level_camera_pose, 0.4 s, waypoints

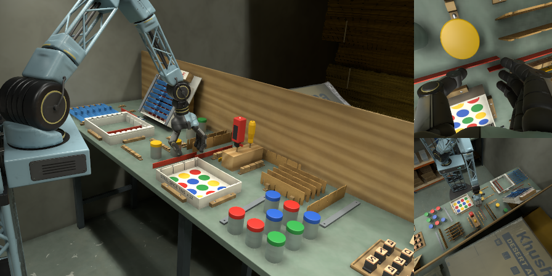R -43 614 1417, 19 98 10, 89 -22 40, 70, tips 0 -48 176, 30 45 178, 0 46 178, -30 45 178. Base. Camera 672, 2 37 93, 100 -6 0
R489654604519598510589478540070t500500500i500500500m500500500r500500500 B500500500

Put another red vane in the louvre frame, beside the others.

R478656594521597510589477540084t500486501i500499500
